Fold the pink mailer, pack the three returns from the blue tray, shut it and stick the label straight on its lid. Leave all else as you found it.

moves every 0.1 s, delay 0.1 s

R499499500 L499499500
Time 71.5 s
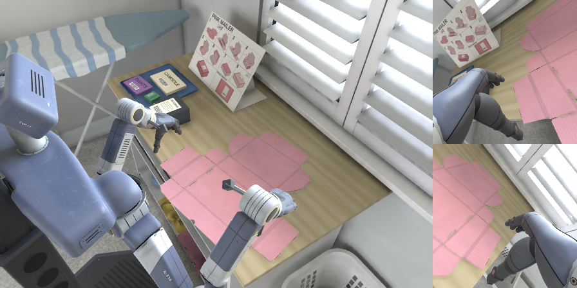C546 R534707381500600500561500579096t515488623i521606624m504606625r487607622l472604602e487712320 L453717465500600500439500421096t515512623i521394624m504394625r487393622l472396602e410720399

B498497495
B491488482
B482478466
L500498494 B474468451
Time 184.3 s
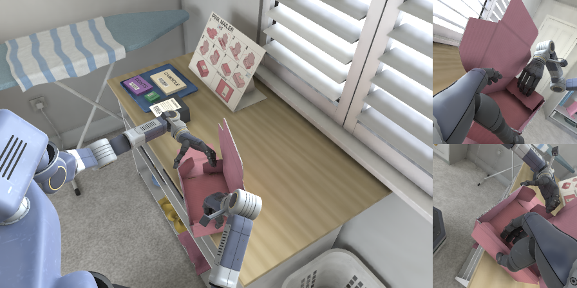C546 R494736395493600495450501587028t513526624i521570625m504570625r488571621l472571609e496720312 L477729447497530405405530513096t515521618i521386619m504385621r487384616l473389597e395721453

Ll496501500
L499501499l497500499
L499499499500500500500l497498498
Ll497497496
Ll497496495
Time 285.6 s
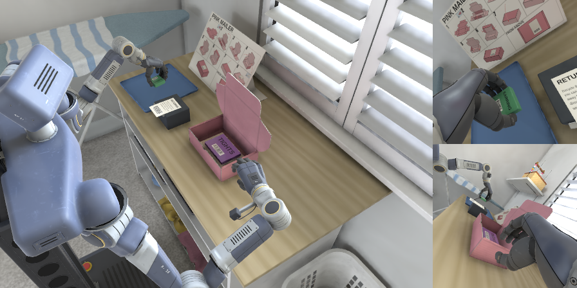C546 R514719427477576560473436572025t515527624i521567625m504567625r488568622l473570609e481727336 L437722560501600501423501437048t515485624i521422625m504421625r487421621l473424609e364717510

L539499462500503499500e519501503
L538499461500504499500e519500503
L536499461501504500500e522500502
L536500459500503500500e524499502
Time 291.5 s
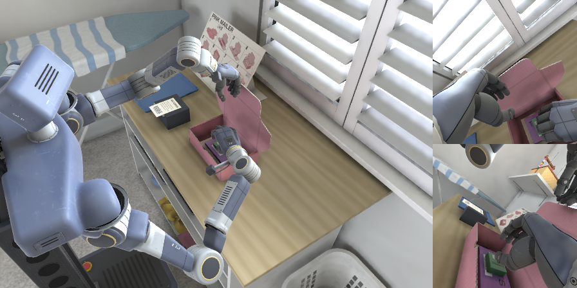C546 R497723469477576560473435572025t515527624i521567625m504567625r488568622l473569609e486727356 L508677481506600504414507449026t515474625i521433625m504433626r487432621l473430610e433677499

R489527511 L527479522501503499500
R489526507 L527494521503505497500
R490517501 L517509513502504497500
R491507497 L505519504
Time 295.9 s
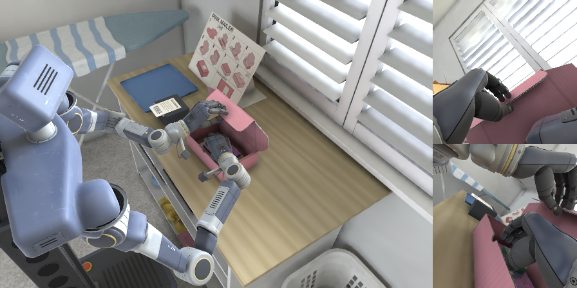C546 R491735472477576560473436572026t515526624i521567625m504567625r488568622l473569609e480733357 L503702480580536548466593487014t516466625i522440626m502435628r486441623l473444610e393727501

L497507501496499504500t499503499i500494499m502503497r502494498l500494500e500499501
L487491494494500507500m502503496r501495499l500493500
L480478498490501507500t500506500i500495500m501498497r500494499l500491500
L477473507485502507500t500505500i500498500r500496500
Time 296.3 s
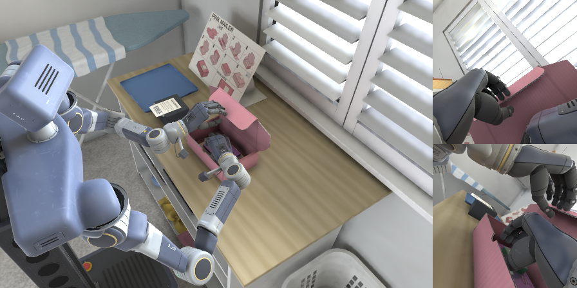C546 R491735472477576560473436572026t515526624i521567625m504567625r488568622l473569609e480733357 L499700480577546543459589478021t515470624i522434625m504435624r487435621l473434610e393726502

L475473518483502506500m500497499e490487513
R500496500e505496499 L474476525484502506500m500499500e483484517
R505480503e514488503 L478483526486503505500m500500501e478486515
R510464504e520481506 L483491525489503505500m500500502e476488512
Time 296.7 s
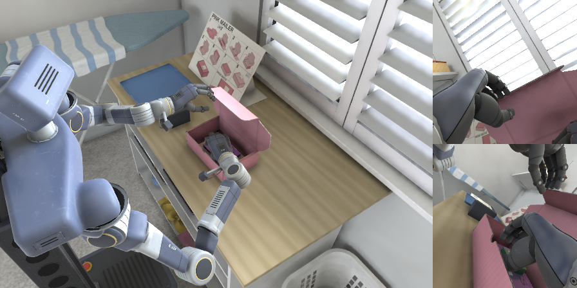C546 R492731473477576560473435572026t515526624i521567625m504567625r488568622l473569609e483730357 L488690489574562528450577460026t515473624i521433625m504432624r487432622l473431610e386720508

R510464499499504503500 L487495525490503505500e476488510
R510472490497508507500 L488495524490503505500e477487509
R515481477496511509500 L489495523491503505500e479486509
R521488466496513510500 L490496523491503504500e481486507
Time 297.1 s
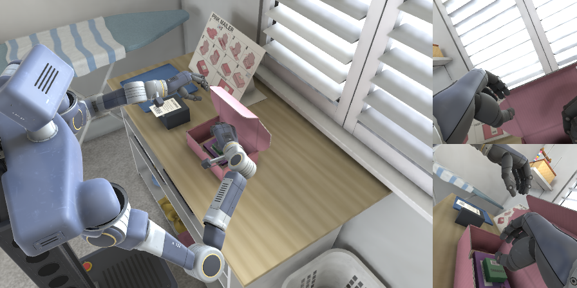C546 R498719469477577560487437576026t515526624i521567625m504567625r488568622l473569609e487725353 L483688500569571515442566453026t515474624i521433625m504432625r487432622l473431610e375714513

R524493460496513510500 L492496522490502504500e483486507
R525493457496512510500 L493496521490502505500
R524492457496512510500 L494497520490503505500
R522490461495512510500 L495497519490503504500
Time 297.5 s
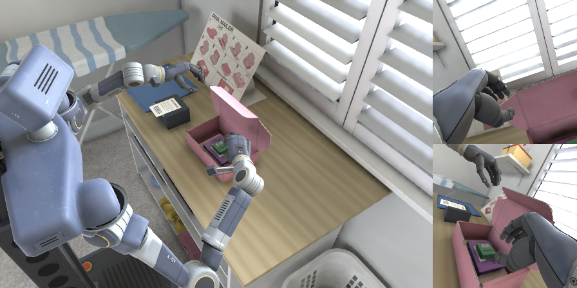C546 R508715450477577560512441580026t515526624i521567625m504567625r488568622l473569609e483727341 L480687509564577501436554446026t515474624i521433625m504432625r487432622l473431610e369708516

R517487470495513511500e500492480 L496498518491503504500
R515484479495513511500 L498499518491503505500
R516482485495513510500 L499499516491503505500
R518480488495513510500 L501499515490503505500
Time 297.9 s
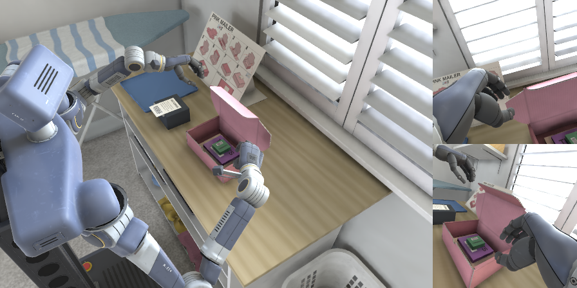C546 R516709440476577559538451579026t515526624i521567625m504567625r488568622l473569609e484723333 L479687517558580487430541442026t515474624i521433625m504432625r487432622l473431610e367703518

R520477490495513511500 L504499516490503504500
R521476491496513511500 L507500518491502504500
R521477494496513510500 L510501519491502505500
R521479498495513510500e517471499 L513500520491503505500e517486507
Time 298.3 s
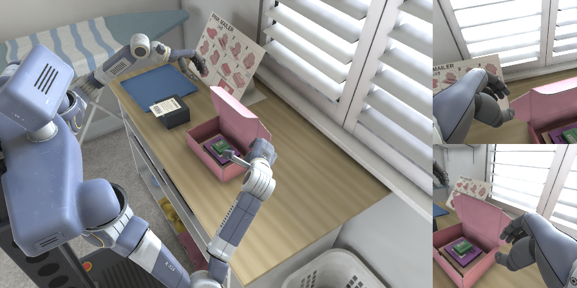C546 R526699436475577559560465572026t515526624i521567625m504567625r488568622l473569609e490713331 L482687524551581472425527440026t515474624i521433625m504432625r487432622l473431610e372699520

R520481501495513511500e517470502 L514501520491503504500e519485506
R519483505496513511500e516472506 L514501520491502504500
R522484510496513510500 L513501518491502505500
R524486515495513510500 L512501514491502504500
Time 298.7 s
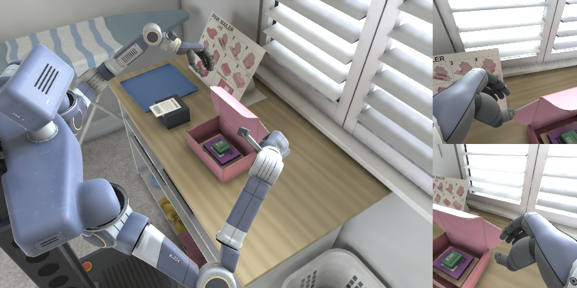C546 R535691438474577558578481560026t515526624i521567625m504567625r488568622l473569609e498700333 L489687533544580458420512441026t515474624i521433625m504432625r487432622l473431610e381693522

R524489518495514510500 L510503509491502504500
R520494520496513510500 L508506504493502504500
R508507522498509507500 L508513494496501502500
R496519522499505503500 L509519486
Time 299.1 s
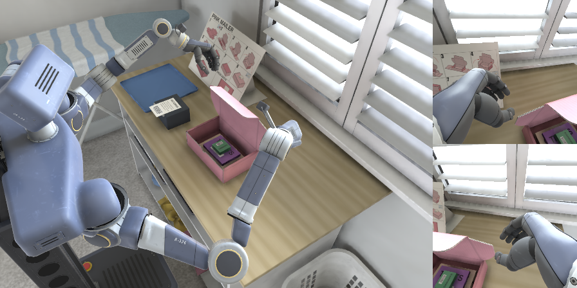C546 R544690447473577558589497546026t515526624i521567625m504567625r488568622l473569609e503691343 L493691534538577448418502442026t515474624i521433625m504432625r487432622l473431610e387691521

R494515513499502501500 L506513489
R496505503
hold
hold
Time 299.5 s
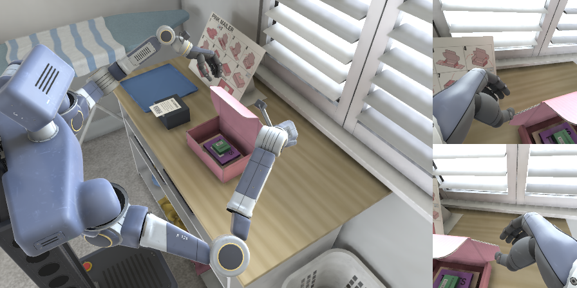C546 R542694451473577558590498544026t515526624i521567625m504567625r488568622l473569609e503693345 L495694531538577448418502442026t515474624i521433625m504432625r487432622l473431610e388694521

R500505506500497500500e501499505 L494503492500497500500
R500510513500493500500 L489508485500495500500
R498511514500494500500 L493511485500495499500e486511498
R495512511500497500500 L500512487500496499500
